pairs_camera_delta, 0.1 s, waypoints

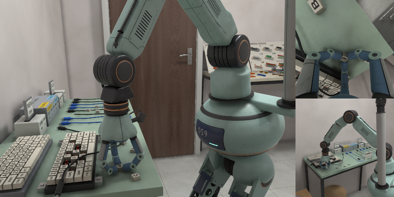R -71 180 629, 2 97 22, 36 20 -91, 16, tips 0 -16 132, 14 8 133, -14 7 132. Base. Camera 1173, -2 -97 -23

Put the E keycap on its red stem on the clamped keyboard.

position x=-1 y=-6 z=-2 rotation rx=-0.1 ry=-0.6 rz=-0.1 grip=-15 thumb thumb_x=+0 thumb_y=+1 thumb_z=+0 index index_x=-4 index_y=-2 index_z=-3 middle middle_x=+3 middle_y=-2 middle_z=-2 | base forward=+0 left=+0 turn_left=+0.0
